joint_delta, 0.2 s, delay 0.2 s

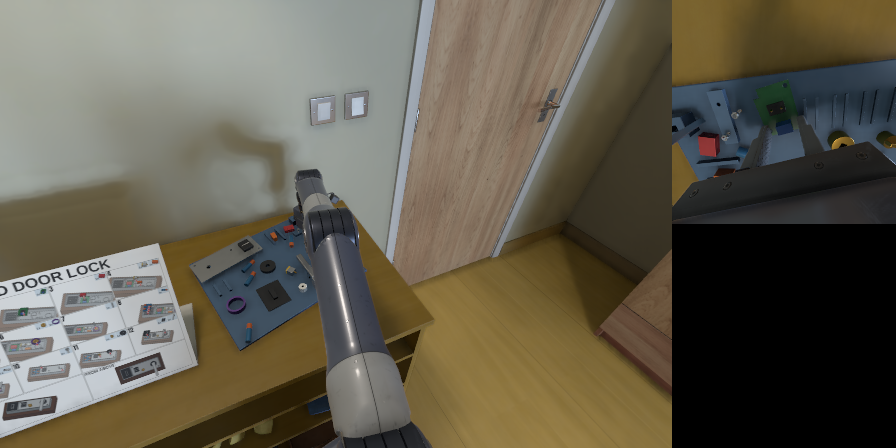R joints 22 81 18 0 81 53, 693 -252 30, -1 1 -100, -97 -26 0, 38. Torso joints 478. Base. Camera 13 105 734, 64 -43 -64, -55 -83 0

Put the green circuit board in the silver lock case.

R500501501500498500462
